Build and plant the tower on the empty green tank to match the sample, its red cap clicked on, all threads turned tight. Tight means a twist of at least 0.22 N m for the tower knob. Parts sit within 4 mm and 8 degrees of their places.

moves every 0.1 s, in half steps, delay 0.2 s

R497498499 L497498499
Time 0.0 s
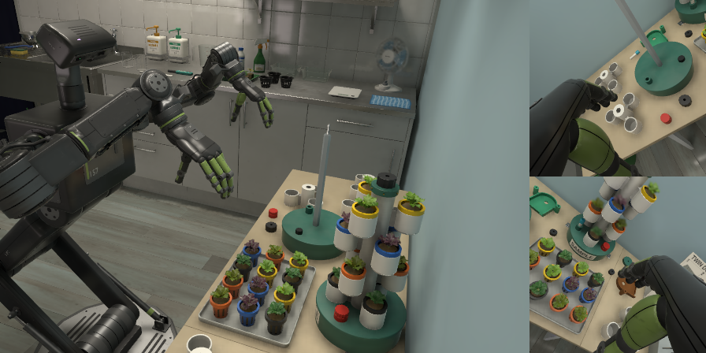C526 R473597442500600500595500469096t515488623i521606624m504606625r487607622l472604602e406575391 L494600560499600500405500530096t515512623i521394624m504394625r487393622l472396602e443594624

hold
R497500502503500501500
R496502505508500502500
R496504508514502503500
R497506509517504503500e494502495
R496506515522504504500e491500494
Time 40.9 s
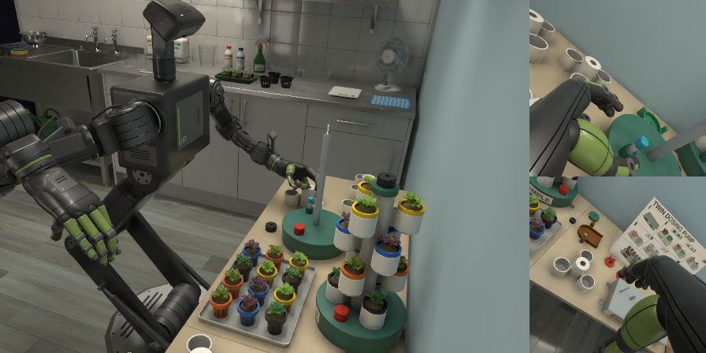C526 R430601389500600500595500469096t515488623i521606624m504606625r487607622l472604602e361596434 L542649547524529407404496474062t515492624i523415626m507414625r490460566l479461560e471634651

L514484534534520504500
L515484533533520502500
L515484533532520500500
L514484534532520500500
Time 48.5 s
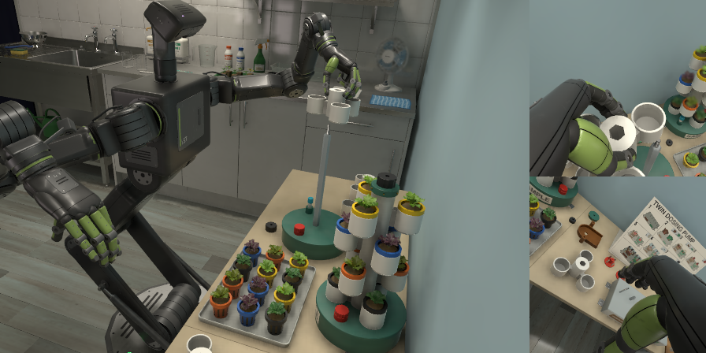C526 R430601389500600500595500469096t515488623i521606624m504606625r487607622l472604602e361597434 L555563527483585450405500532037t515482624i524433625m507427625r490457556l478458551e530579613

L497506495
hold
hold
hold
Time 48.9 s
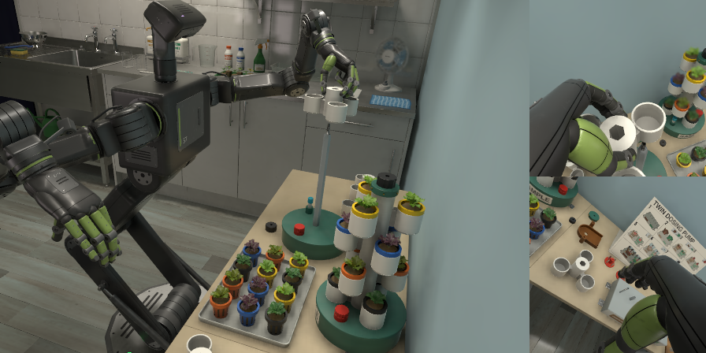C526 R430601389500600500595500469096t515488623i521606624m504606625r487607622l472604602e361597434 L553563523483585450406500533037t515482624i524433625m507427625r490457556l478458551e530576608

hold
hold
L498498504
hold
hold
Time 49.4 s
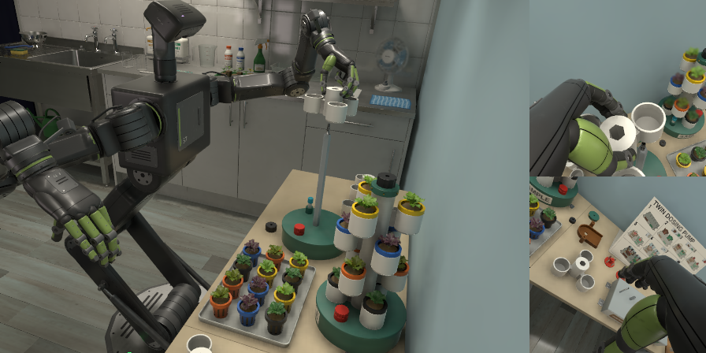C526 R430601389500600500595500469096t515488623i521606624m504606625r487607622l472604602e361597434 L552563522483585450406500533037t515482624i524433625m507427625r490457556l478458551e531577608

hold
L494500485502492499500
L489502466503484498500
L487502456506480498500
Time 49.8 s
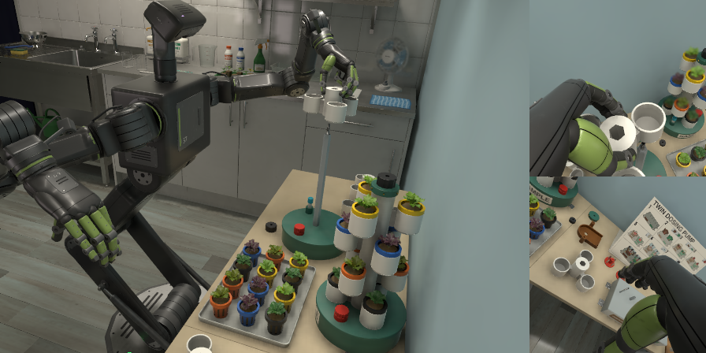C526 R430601389500600500595500469096t515488623i521606624m504606625r487607622l472604602e361597434 L552563522483585450405500532037t515482624i524433625m507427625r490457556l478458551e530577608

L489504459506480498500e501472463
L494512473503486498500
L497520488502492499500
L499526498
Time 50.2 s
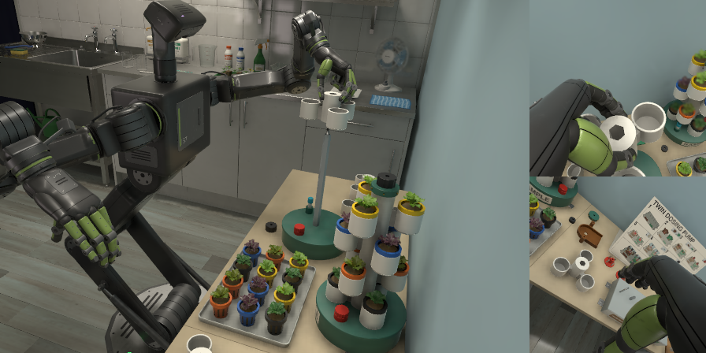C526 R430602389500600500595500469096t515488623i521606624m504606625r487607622l472604602e361597434 L550565513491587452402500519037t515482624i524433625m507427625r490457556l478458551e531572601

L499528503
L499526503
L499520503
L499516503
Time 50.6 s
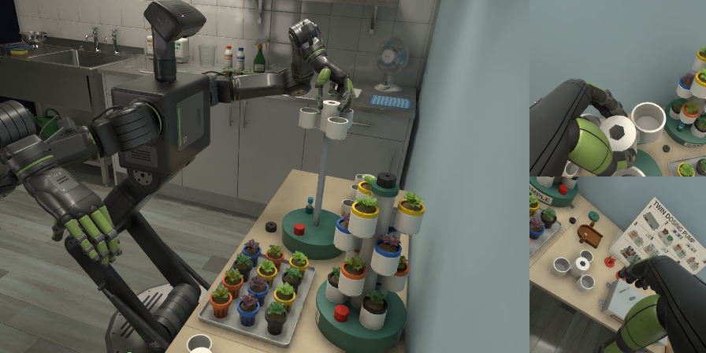C526 R430601389500600500595500469096t515488623i521606624m504606625r487607622l472604602e361597434 L550571512492588452401500517037t515482624i524433625m507427625r490457556l478458551e532574600

L499514503
L499516503
L499522503
L501540504
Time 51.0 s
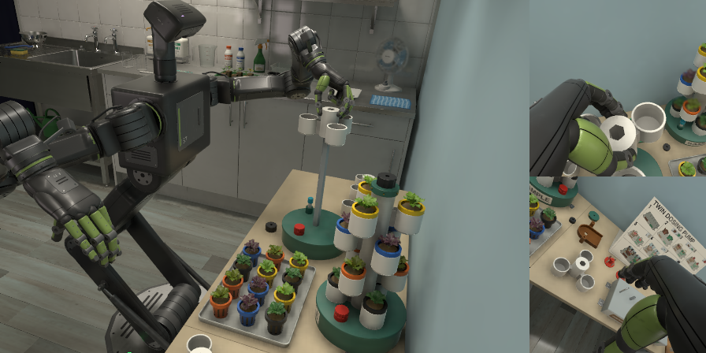C526 R430601389500600500595500469096t515488623i521606624m504606625r487607622l472604602e361597434 L550575512492587452401500517037t515482624i524433625m507427625r490457556l478458551e532577601

L501558504
L499574503
L501584502
L501588502e494550519
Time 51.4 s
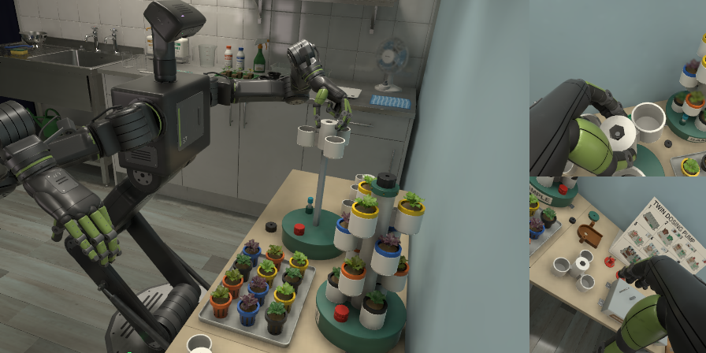C526 R430601389500600500595500469096t515488623i521606624m504606625r487607622l472604602e361597434 L550586512492588452401500517037t515482624i524433625m507427625r490457556l478458551e532583603

L499588503e491548523
L499588503e489550520
L501588502i498508498m500511496e488548518
L501588502e487544516
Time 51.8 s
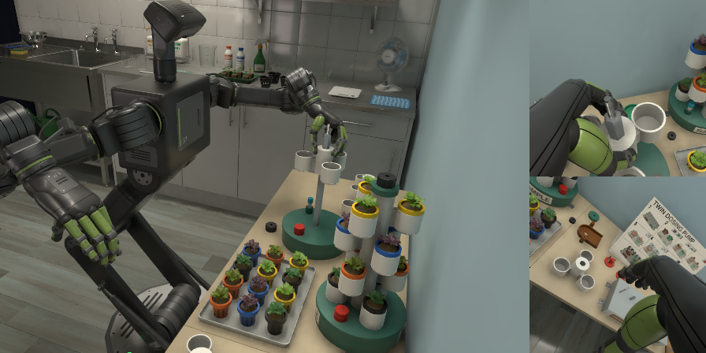C526 R430601389500600500595500469096t515488623i521606624m504606625r487607622l472604602e361597434 L550605512492588452401500517037t515482624i524433625m507427625r490457556l478458551e530594608

L501588502
L501588502
L501588502
L501588502
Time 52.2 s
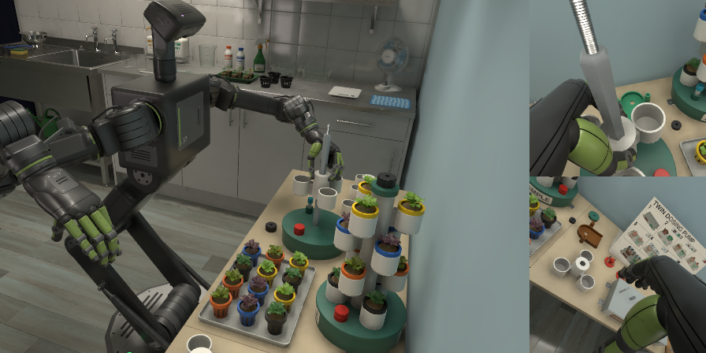C526 R430601389500600500595500469096t515488623i521606624m504606625r487607622l472604602e361597434 L550625512492588453401500517037t515482624i523433625m507427624r490457556l478458551e527605612

L501582502498500501500
L501564502
L501542502e492516503
L499520503e498502501
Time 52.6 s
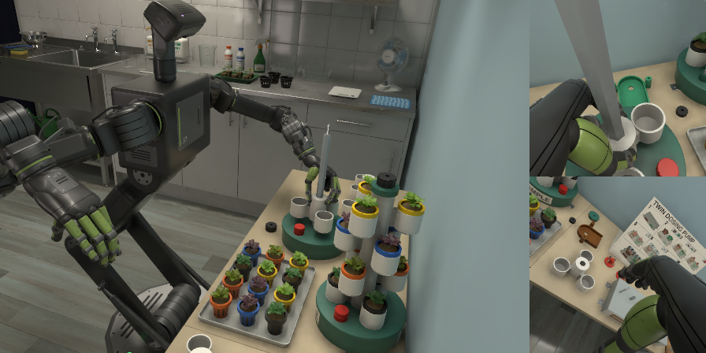C526 R430601389500600500595500469096t515488623i521606624m504606625r487607622l472604602e361597434 L550644512491588452401500517037t516482624i523433625m507427624r490457556l478458551e523615614

hold
L501498502
hold
hold
Rr500499500
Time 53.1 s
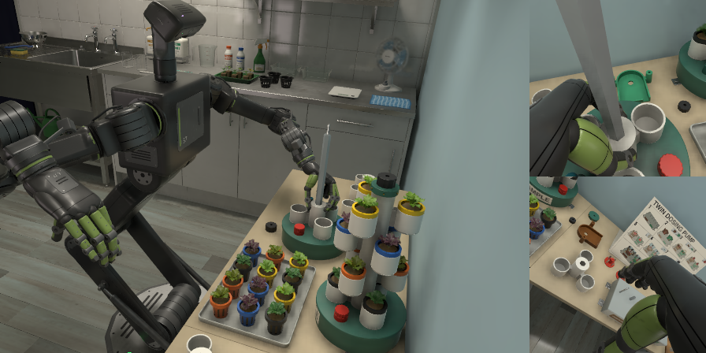C526 R430601389500600500595500469096t515488623i521606624m504606625r487607622l472604602e361597434 L550648512492587452401500517037t516482624i523433625m507427624r490457556l478458551e522617615

Ri501500500m501500500r500480501l501492504
Ri502500500m502500500r501448487l503463506
Ri502500500r502438457l507439486
Rr502459447l506447460
Rl504474456
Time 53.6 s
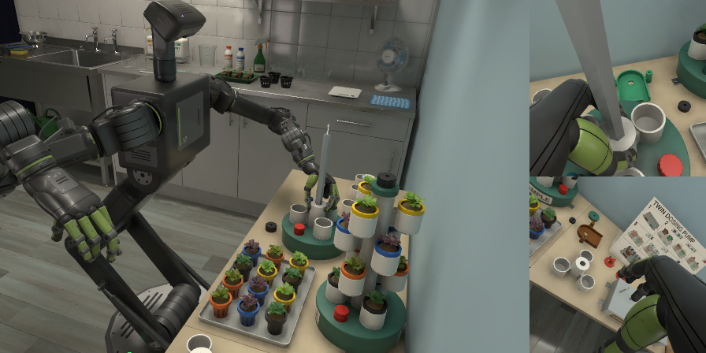C526 R430601389500600500595500469096t515488623i522605624m505606625r488567616l474579609e361597434 L550648512492587452401500517037t516482624i523433625m507427624r490457556l478458551e522617615

Rr501499488l500497474
Rr500500498l500500492
R506500505t500505501i501492501m500494500r500500497l501501495 Lt500485497i499505499m500508498
R529510521500494500500t500512501i500485501m500488500 Lt500495500i500502500m500503500
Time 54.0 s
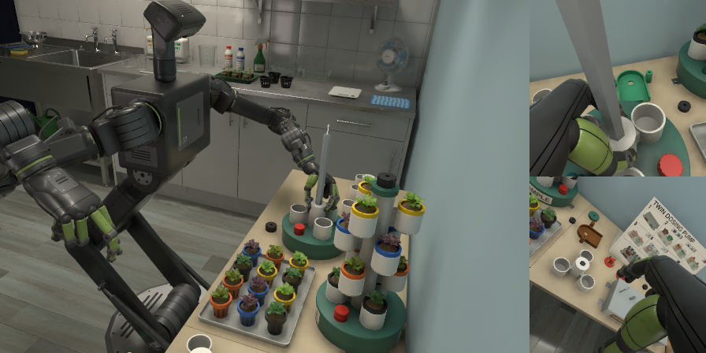C526 R430601389500600500595500469096t515488623i523606624m506606625r490540570l478539564e361597434 L550648512492587452401500517037t516482624i523433625m507427624r490457556l478458551e522617615

R556522539500488500500t500513501i500486501m500488500 Lt500501500i500499500m500499500
R575530550500484500500t500513500i500489500m500488500r500500499l500500499 Lt501503500i500497500m500497500
R583532555500482500500t500505500i500496500m500494500 L501496504t501504500i500495500m500495500
R584532556500482500500t500506500i500497500m500495500 L504476517t500511500i500483500m500488500r500502504l500500503
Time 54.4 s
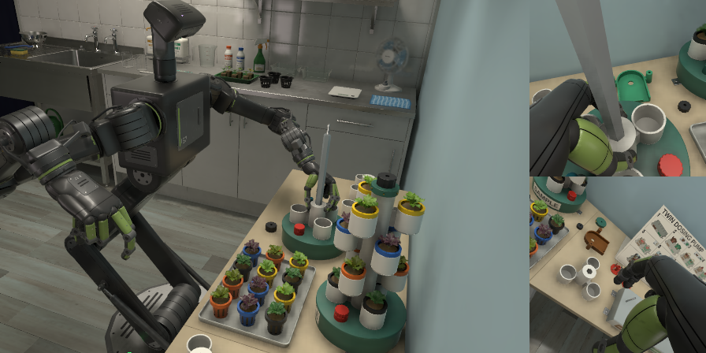C526 R438605394500600500597500475077t515500624i523590626m506594625r490540567l479539560e362597434 L550648512492587452401500517040t515484624i523432625m507426625r490457556l478458551e522617615

R585534558502484499500i500500499m500499500e530496473 L508452533t500508500i500485500m500491500r500501503l500501503
R584534559502484499500t500510500i500496500m500496500r500500498l500500499 L508434555502504499500t500503500r500502507l501502506
R584532559501482497500t500503500i500499500m500498500r500500499 L504428570504510499500t500499500r500501504l500501503
R583532557499482498500t500499500m501498500r500500501l501500500 L491442586509518499500l500500503
